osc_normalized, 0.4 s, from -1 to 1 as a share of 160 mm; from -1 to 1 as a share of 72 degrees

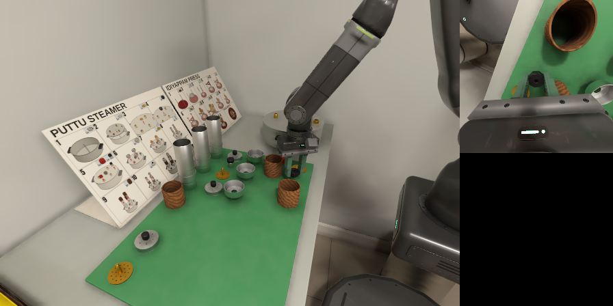R 453 22 49, 0 0 -100, 68 73 0, 30. Base. Camera 254 604 468, 53 -68 -50, -80 -59 -4

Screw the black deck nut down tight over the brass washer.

[0.130, -0.278, 0.454, 0.001, -0.003, 0.007, 1.00, 0.000, 0.000, 0.000]
